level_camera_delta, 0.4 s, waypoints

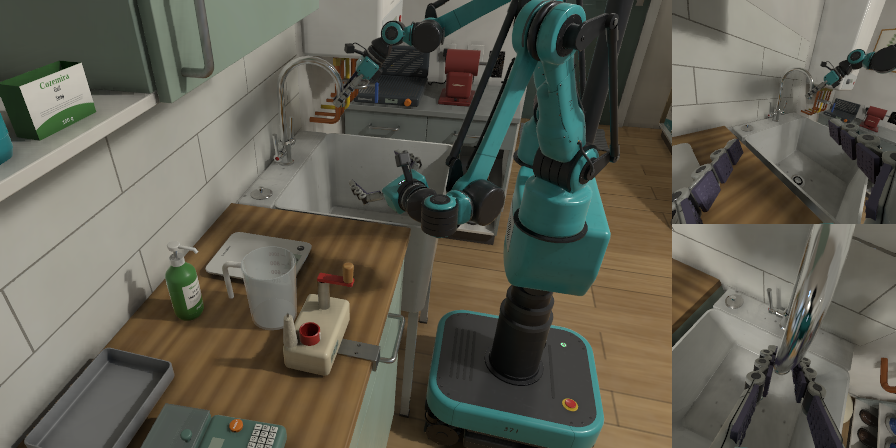R -2 552 1531, -64 77 3, 4 -1 100, 22. L 77 538 1029, -42 7 91, 83 -38 41, 116. Camera 1089, -1 56 83, 100 2 0

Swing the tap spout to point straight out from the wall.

R495501465499497499492 L500501500
